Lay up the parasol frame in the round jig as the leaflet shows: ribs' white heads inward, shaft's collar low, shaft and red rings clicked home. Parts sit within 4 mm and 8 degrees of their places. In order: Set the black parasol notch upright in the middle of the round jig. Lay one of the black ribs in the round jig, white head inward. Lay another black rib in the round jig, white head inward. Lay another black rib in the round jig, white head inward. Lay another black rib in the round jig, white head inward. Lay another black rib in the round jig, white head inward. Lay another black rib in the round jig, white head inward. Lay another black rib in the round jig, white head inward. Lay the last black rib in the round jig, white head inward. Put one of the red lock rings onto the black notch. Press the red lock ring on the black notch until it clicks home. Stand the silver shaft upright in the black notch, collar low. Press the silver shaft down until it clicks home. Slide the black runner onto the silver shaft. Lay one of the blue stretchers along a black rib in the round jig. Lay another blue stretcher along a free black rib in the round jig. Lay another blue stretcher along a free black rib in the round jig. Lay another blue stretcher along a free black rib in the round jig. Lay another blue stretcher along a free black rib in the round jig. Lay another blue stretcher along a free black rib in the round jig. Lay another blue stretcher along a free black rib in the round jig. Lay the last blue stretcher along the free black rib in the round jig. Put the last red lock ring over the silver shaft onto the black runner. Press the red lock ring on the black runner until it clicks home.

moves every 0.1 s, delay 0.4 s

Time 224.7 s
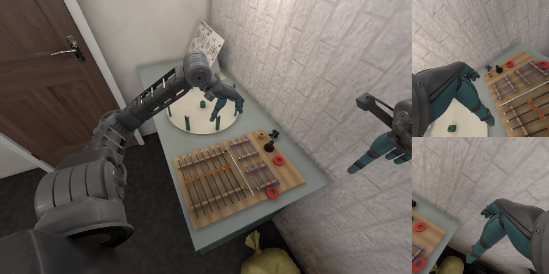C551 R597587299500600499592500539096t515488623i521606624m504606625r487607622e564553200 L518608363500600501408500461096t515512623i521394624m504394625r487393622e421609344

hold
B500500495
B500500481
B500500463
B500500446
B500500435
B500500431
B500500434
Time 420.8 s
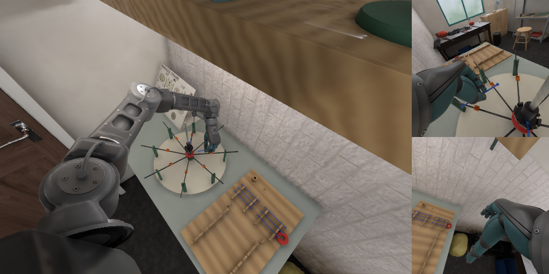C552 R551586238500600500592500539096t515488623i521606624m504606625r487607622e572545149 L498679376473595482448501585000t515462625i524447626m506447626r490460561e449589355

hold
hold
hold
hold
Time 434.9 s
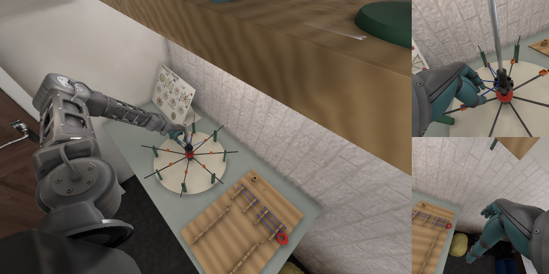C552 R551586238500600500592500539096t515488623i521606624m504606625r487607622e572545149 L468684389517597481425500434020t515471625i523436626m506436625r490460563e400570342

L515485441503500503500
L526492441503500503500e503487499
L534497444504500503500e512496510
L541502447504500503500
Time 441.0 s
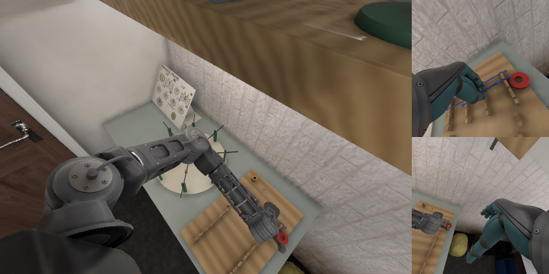C552 R551586238500600500592500539096t515488623i521606624m504606625r487607622e572545149 L562695296497600502433500426000t515460624i524446626m506445625r490458559e483612337

L459488551503488505500e464481519
L459490551503488506500e465481516
L460491551503488506500e465481514
L460492551502488506500e466481511
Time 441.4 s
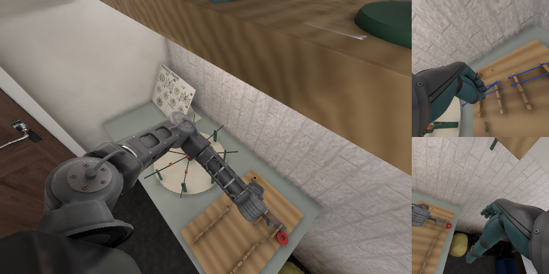C552 R551586238500600500592500539096t515488623i521606624m504606625r487607622e572545149 L546687316489599506446499416000t515460624i524446626m506445625r490458559e469605346

L459494551502488506500e466481509
L459495552502488506500
L459497552502488506500t501495498m500504498r500500499
L459498552502488506500
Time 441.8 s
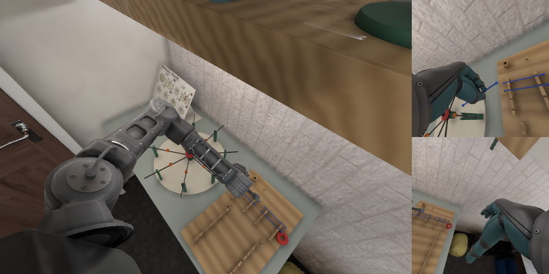C552 R551586238500600500592500539096t515488623i521606624m504606625r487607622e572545149 L530683336481598508461500408000t515460624i524446626m506445625r490458559e455597352

L460501550502488506500
L463504547501489505500
L471505538501492504500
L480505526500495502500
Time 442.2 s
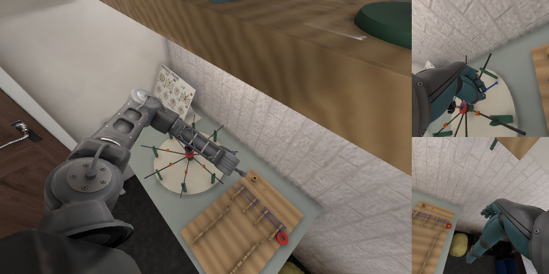C552 R551586238500600500592500539096t515488623i521606624m504606625r487607622e572545149 L513681357472596506477499403000t515460624i524446626m506445625r490458558e442590354

L490504513500498501500
L496502505
hold
hold
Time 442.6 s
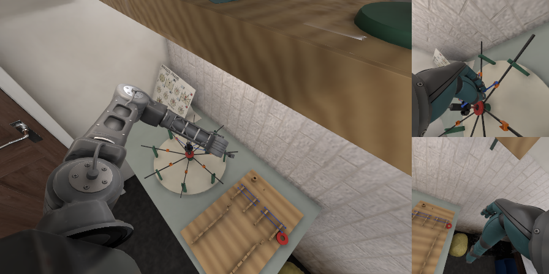C552 R551586238500600500592500539096t515488623i521606624m504606625r487607622e572545149 L499683375465594503490499400000t516460624i524446625m507446625r490458558e436587354

hold
hold
hold
hold
L499502499500500503500
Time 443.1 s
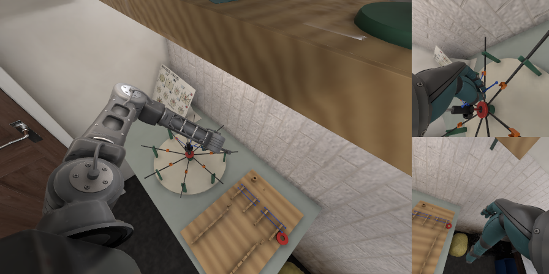C552 R551586238500600500592500539096t515488623i521606624m504606625r487607622e572545149 L498683377465593502491499400000t516460624i524446625m507446625r490458558e436587354

L498504499500500506500
L499506499
L499506500
L499506500
L499506500500500499500
L499506500500500498500
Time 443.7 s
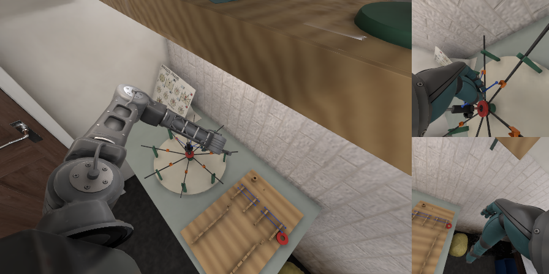C552 R551586238500600500592500539096t515488623i521606624m504606625r487607622e572545149 L497685376460591502491499400000t516460624i524446625m507446625r490458558e438589354

L499506500500500497500
L499506500500500496500
L500505500499500495500
L500503501499500496500
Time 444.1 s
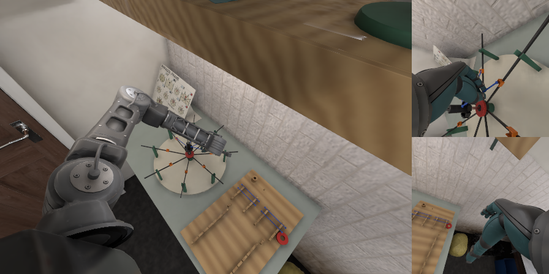C552 R551586238500600500592500539096t515488623i521606624m504606625r487607622e572545149 L497687376461592502491499400000t516460624i524446625m507446625r490458558e438590354

L500502501500500497500
L501501500500501498500
hold
hold
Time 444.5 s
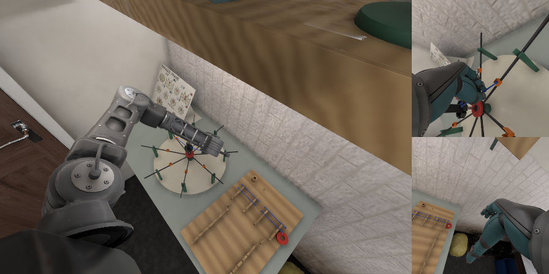C552 R551586238500600500592500539096t515488623i521606624m504606625r487607622e572545149 L497689376466594501491498400000t516460624i524446625m506446625r490458558e437589354

hold
Lt501497499m500502499
Lt500499500i500501500m500501500
L500501500t500501500i500499500m500499500
L500500500t500503500i500496500m500497500
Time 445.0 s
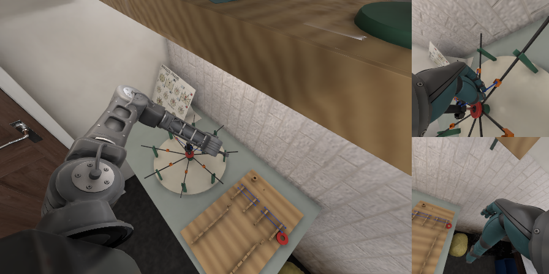C552 R551586238500600500592500539096t515488623i521606624m504606625r487607622e572545149 L497690376468595502490499400000t516460624i524446625m506446625r490458558e436589354

L500496499t500505500i500494500m500494500
L501491498t500510500i500490500m500491500r500501504
L507485493500502499500t500507500r500501505
L515483485500506497500r500501506
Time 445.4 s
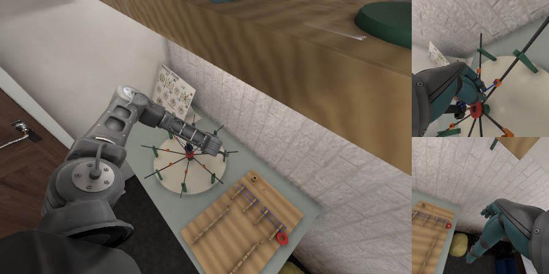C552 R551586238500600500592500539096t515488623i521606624m504606625r487607622e572545149 L497690376468595502490499400002t516462624i524445626m507445625r490458558e436589354

L526488472499511495500r500501504e503497501
L535495462499515493500t499501500r500501503e510502501
L542503456498517493500e517508501
L543508455498517493500
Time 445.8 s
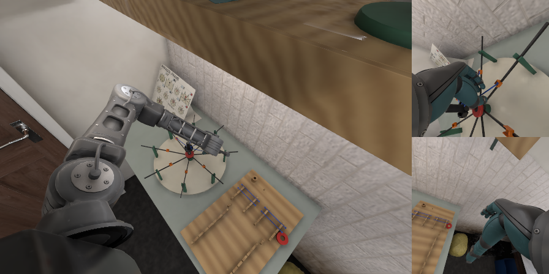C552 R551586238500600500592500539096t515488623i521606624m504606625r487607622e572545149 L500685374469595503487499401019t516470624i524436626m507436625r490459563e435587354

L543512455498517493500
L543514455497517492500
L543516455496517493500
L542518455496516493500e530519493
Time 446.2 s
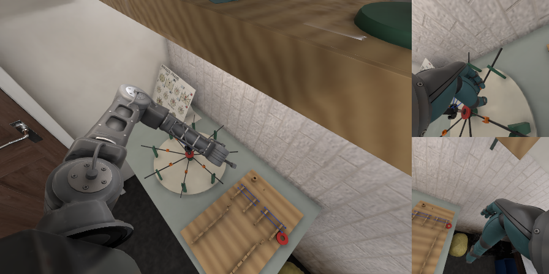C552 R551586238500600499592500539096t515488623i521606624m504606625r487607622e572545149 L515685357479598506466499406021t515471624i524435626m507436625r490460565e441590354

L542519456496516494500
L542520457496516494500
L539522461496515495500
L534522465496513495500
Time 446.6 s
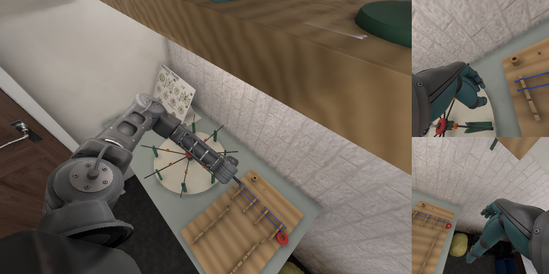C552 R551586238500600499592500539096t515488623i521606624m504606625r487607622e572545149 L533691339490599505445499416021t515471624i524435626m507436625r490460566e452598352

L524517475497509496500e521513489
L515511484498505498500
L507505494499502499500
hold
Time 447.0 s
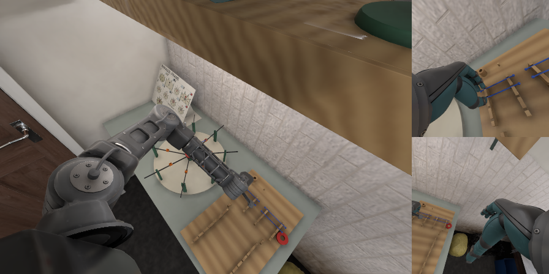C552 R551586238500600499592500539096t515488623i521606624m504606625r487607622e572545149 L549699323498600501429499429021t515471624i524435626m507436625r490460566e463606347

hold
L500500500
hold
hold
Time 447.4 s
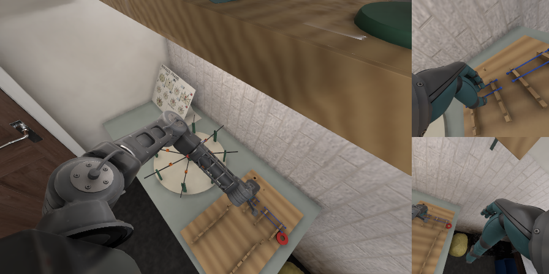C552 R551586238500600499592500539096t515488623i521606624m504606625r487607622e572545149 L553702318500600499426500433021t515471624i524435626m507436625r490460566e467608345

hold
L500505500t500496500i500506500m500504500
L501511500
L501513499t500496500i500506500m500505500
L501510500t500496500i500506499m500505500
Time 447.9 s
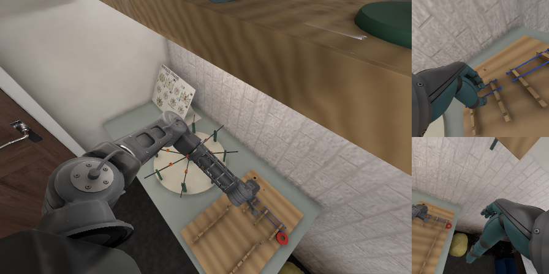C552 R551586238500600500592500539096t515488623i521606624m504606625r487607622e572545149 L553702318500600499426500433021t515471624i524435626m507436625r490460566e467608345

L500506500t500496500i500506500m500505500
Li500505500m500505500
Lt500496500i500505500m500505500
Lt500496500m500505500
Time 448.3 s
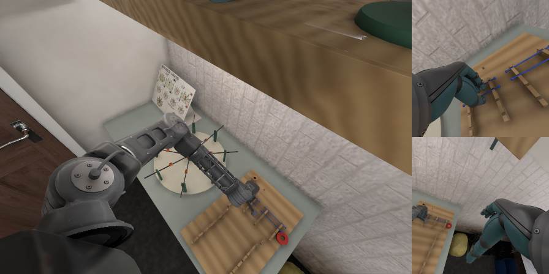C552 R551586238500600500592500539096t515488623i521606624m504606625r487607622e572545149 L553706318500600499426499433011t515467624i524441626m507440625r490460566e468611344

Lt500499500m500502500
L500501500t501497499i499503499m499501499r500500499
Li499502499r500499498
Lt501494498i499504499m500503499r500500497
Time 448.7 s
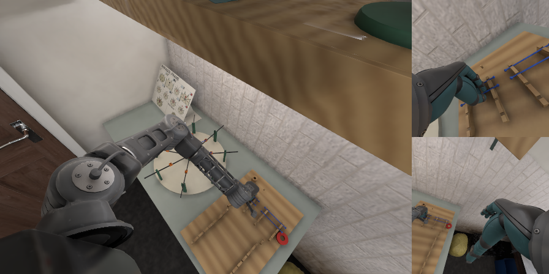C552 R551586238500600500592500539096t515488623i521606624m504606625r487607622e572545149 L553707318500600499426500433002t515463624i524447626m507446625r490460566e468611344

Li499503499m500503499r500500497
Lt500495499r500500497
Lr500499498
L500498500
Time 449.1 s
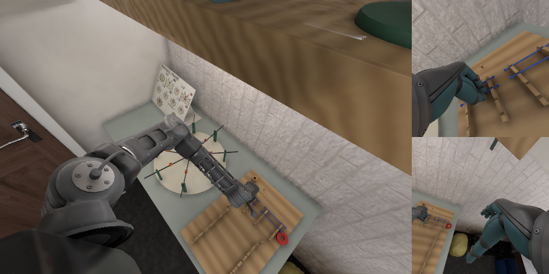C552 R551586238500600500592500539096t515488623i521606624m504606625r487607622e572545149 L553707318500600499426500433001t515463624i524448626m506447625r490459564e468611343

L499494500
L498489501501500500500
L496486502
L491480506501500501500
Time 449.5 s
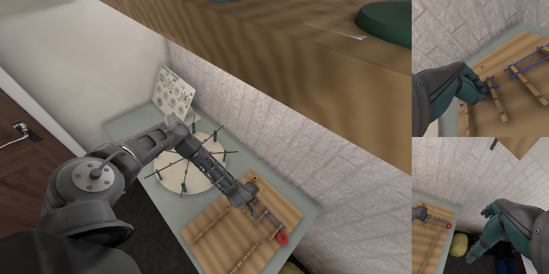C552 R551586238500600500592500539096t515488623i521606624m504606625r487607622e572545149 L553707318500600499426500433000t515463624i524448626m506447625r490459561e468611344

L483471512502500502500
L473466520504501504500e475473517
L464466525505501505500e468471517
L459469529506501505500e463470515
